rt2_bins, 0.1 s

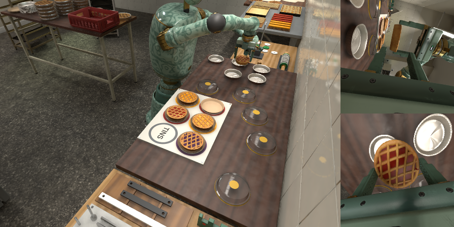R 513 -1 146, 0 2 -100, 100 -2 0, 88. L 512 115 138, 1 -100 0, -1 0 100, 46. Base. Camera 667 -1345 790, -33 67 -66, 89 45 0

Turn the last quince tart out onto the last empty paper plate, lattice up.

0 126 110 125 129 128 123 59 128 128 128 128 128 128 149 128 128 128
